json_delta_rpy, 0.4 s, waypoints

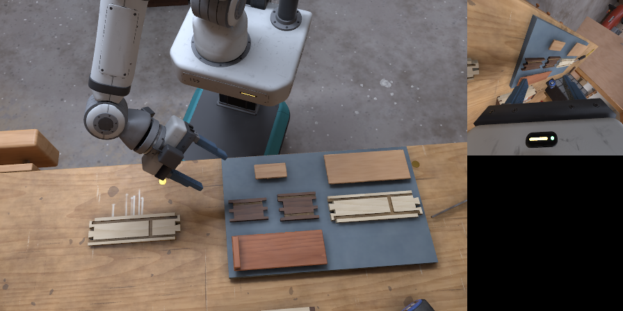R 480 117 136, -2 79 -62, -74 40 54, 72. Camera 745 256 869, -39 -13 -91, -30 95 0

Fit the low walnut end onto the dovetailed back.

{"arm": {"position": {"x": 16.9, "y": 35.4, "z": -32.7}, "rotation": {"roll": -5.8, "pitch": -17.7, "yaw": 27.6}}}
